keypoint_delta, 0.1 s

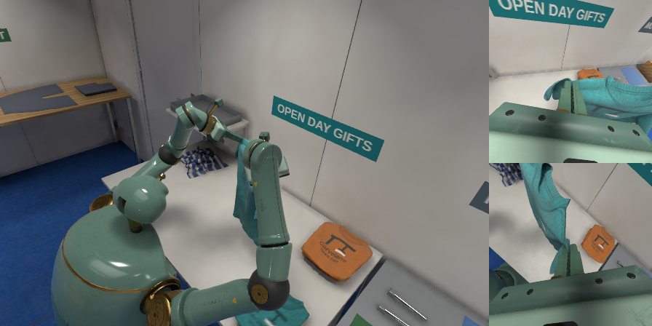R 107 515 674, 22 77 60, 94 -34 9, 3. L 7 512 910, 81 53 27, 34 -3 -94, 2. Base. Camera 997, 3 56 83, 100 -5 0

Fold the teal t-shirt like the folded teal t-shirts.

R488495499501505490494511486 L511500506504500488504498498 B500500500
